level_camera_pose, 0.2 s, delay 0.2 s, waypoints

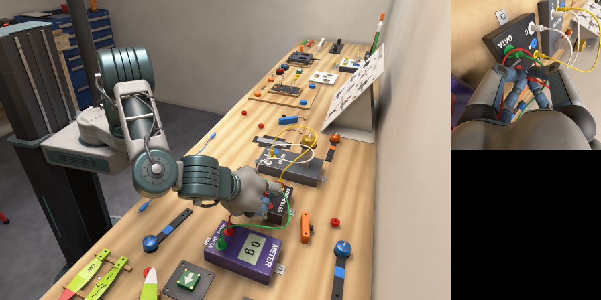R 99 493 540, 55 65 53, 82 -54 -19, 10, tips 0 -11 155, 18 0 157, 0 18 157, -9 0 154. Base. Camera 570, 0 55 84, 100 -1 0
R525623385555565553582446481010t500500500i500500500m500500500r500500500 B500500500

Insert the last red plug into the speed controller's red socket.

R526624386555564553582446481000t500504499i487500494m500487494r507500496
